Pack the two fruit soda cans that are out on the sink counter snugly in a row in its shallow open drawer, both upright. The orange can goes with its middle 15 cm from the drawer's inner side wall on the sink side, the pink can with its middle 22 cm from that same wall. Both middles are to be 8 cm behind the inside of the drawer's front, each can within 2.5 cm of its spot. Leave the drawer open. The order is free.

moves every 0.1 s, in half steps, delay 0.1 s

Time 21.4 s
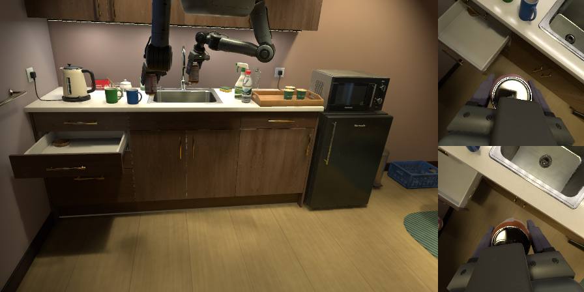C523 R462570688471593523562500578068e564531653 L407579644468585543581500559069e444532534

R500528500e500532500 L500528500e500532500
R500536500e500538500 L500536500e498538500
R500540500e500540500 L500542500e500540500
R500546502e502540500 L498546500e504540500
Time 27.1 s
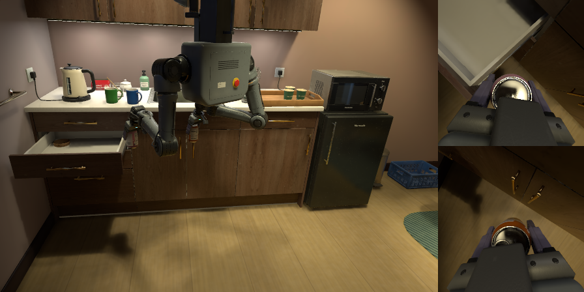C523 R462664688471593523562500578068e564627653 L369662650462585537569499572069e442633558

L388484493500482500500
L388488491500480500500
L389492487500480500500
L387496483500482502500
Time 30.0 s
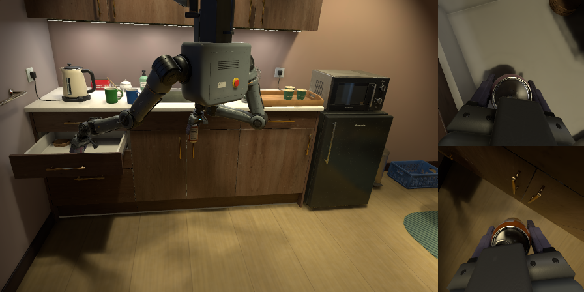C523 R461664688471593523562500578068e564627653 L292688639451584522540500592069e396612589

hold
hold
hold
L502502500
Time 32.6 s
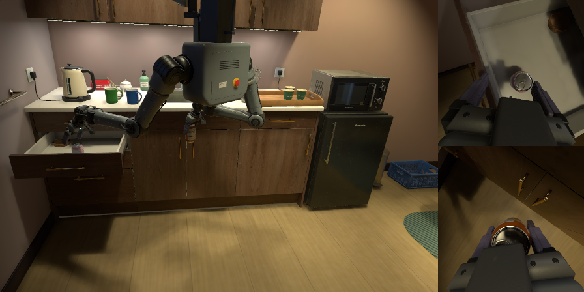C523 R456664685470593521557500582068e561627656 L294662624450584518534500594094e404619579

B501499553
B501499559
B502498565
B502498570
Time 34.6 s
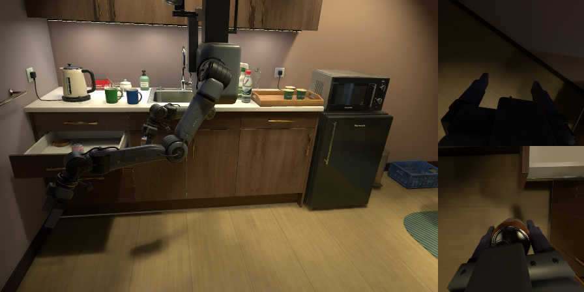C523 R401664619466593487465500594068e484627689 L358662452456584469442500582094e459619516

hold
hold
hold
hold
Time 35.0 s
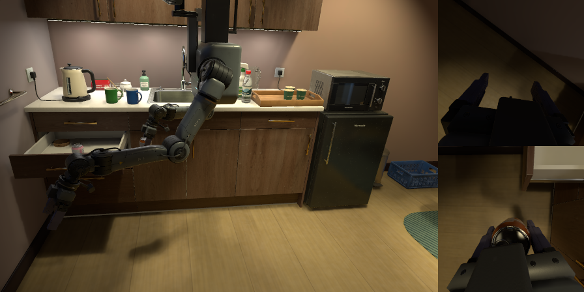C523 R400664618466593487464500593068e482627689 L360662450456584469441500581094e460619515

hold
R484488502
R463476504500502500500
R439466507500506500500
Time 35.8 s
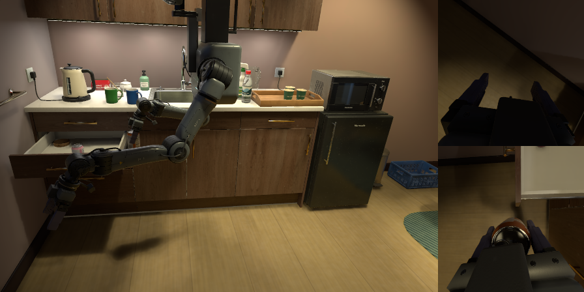C523 R380655621466593488469501595068e476632670 L360662450456584468441500581094e460619515

R399476525500512502500
R398482527500512500500
R398490527502512500500
R398498527502514502500
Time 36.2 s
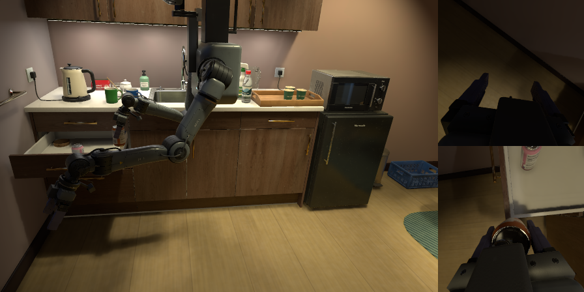C523 R358651626465593491478501598068e459632660 L360662450456584468441500581094e460619515

R398506529500514502500
R402514529500512500500
R408522528500510500500
R414532527500510502500
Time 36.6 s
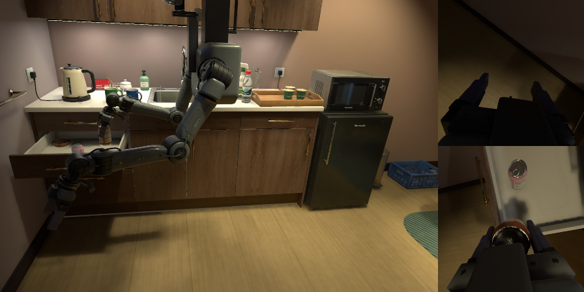C523 R336653632465593495487500599068e441628657 L360662450456584468441500581094e460619515

R423540523502508502500
R433548523502508500500
R441554522500506500500
R454562517500504502500
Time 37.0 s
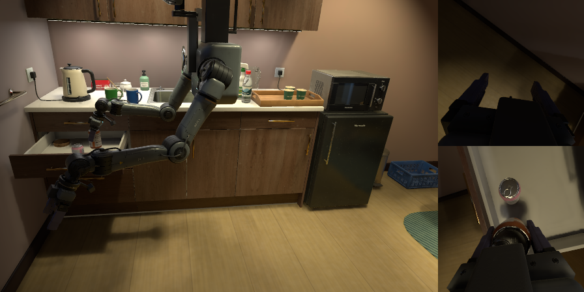C523 R319663637464593497493500600068e429622656 L360662450456584468441500581094e460619515

R464568514
R475574511
R483572508
R491558505
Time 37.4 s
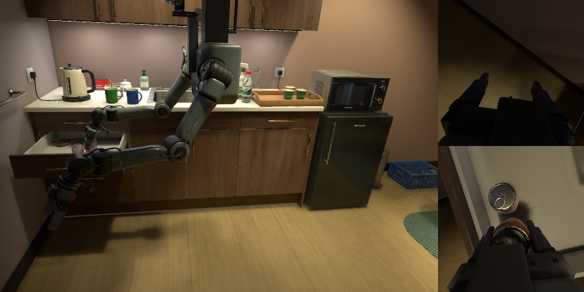C523 R312679639464593498495500600068e422618655 L360662450456584468441500581094e460619515

R498540502
R500528502
R500518502
R500508502
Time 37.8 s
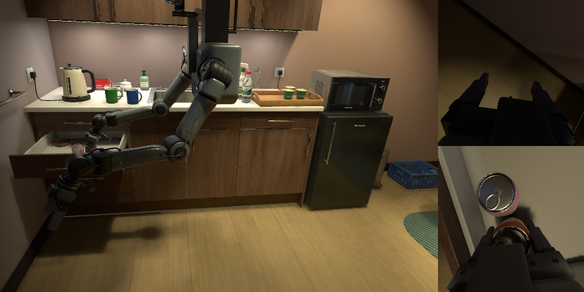C523 R311687640463593498495500600068e419616654 L360662450456584468441500581094e460619515

hold
hold
hold
R502498500500500500500
hold
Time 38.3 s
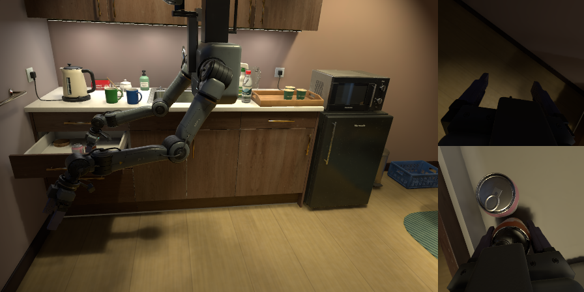C523 R311687640464593498495500600068e418615654 L360662450456584469441500581094e460619515

hold
R498498500
hold
R498500500500500500527
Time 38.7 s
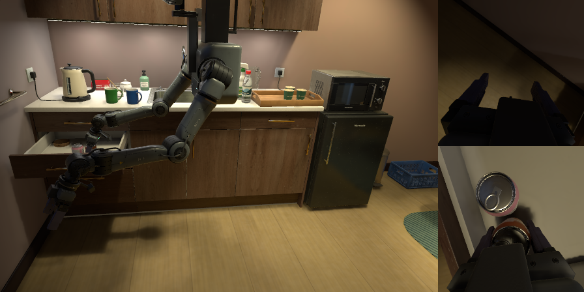C523 R311687640464593498495500600068e419615654 L360662450456584469441500581094e460619515

hold
hold
hold
hold
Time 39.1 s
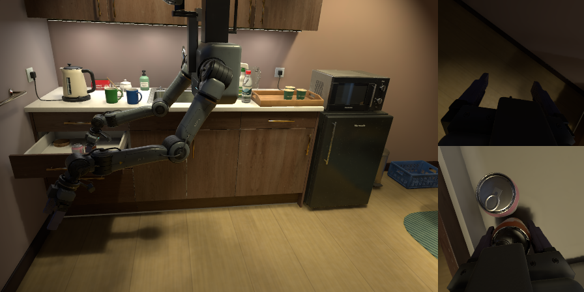C523 R311687640464593498495500600076e418615654 L360662450456584469441500581094e460619515

hold
R502500500
R506494501
R510484501
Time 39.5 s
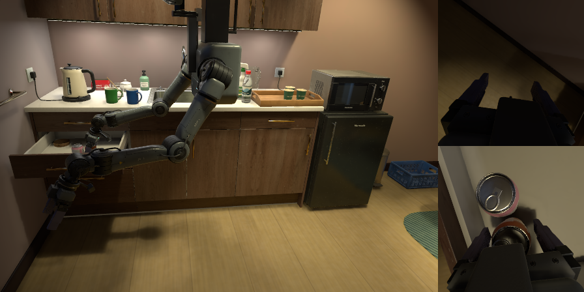C523 R311687640464593498495500600094e418615654 L360662450456584469441500581094e460619515

R516466502
R522448502
R526434501
R528428501
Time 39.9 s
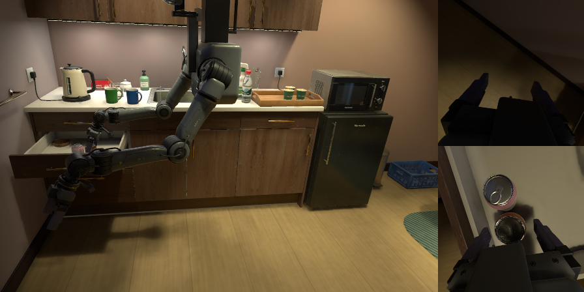C523 R315678640464593498495500600094e424619655 L360662450456584469441500581094e460619515

R530424501
R528426501
R522440500
R514460500
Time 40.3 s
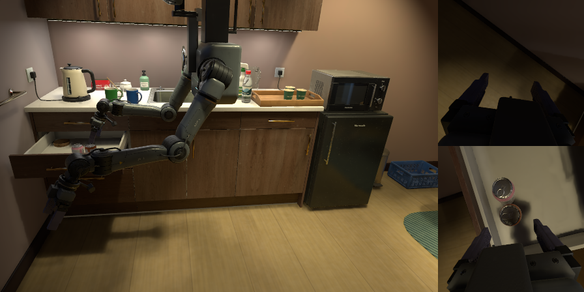C523 R322662640464593498495500600094e430623657 L360662450456584469441500581094e460619515

R508482499
R502496500
R500500500
hold
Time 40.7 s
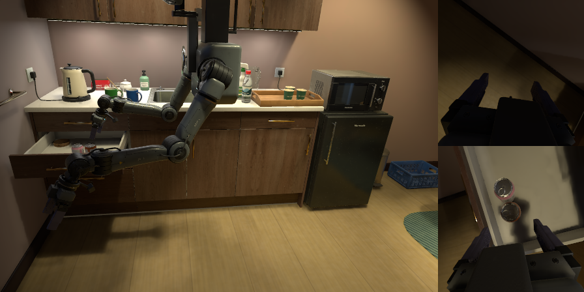C523 R323658640464593498495500600094e431624657 L360662450456584469441500581094e460619515

hold
hold
hold
hold
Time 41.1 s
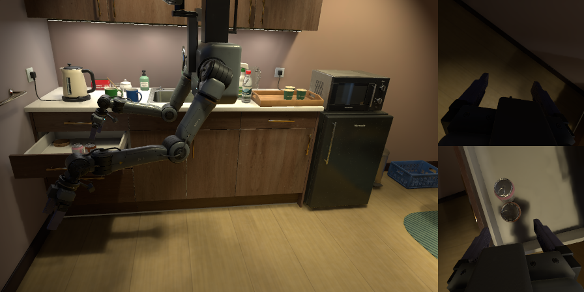C523 R323658640464593498495500600094e431623657 L360662450456584469441500581094e460619515

hold
hold
hold
hold
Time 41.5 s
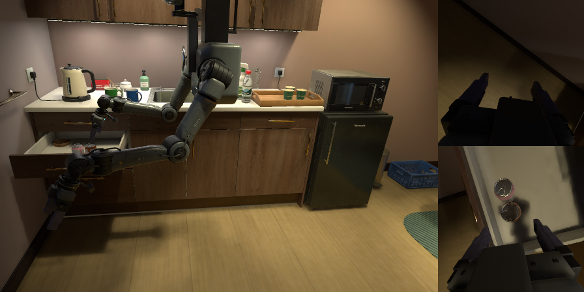C523 R323658640464593498495500600094e431623657 L360662450456584469441500581094e460619515

done
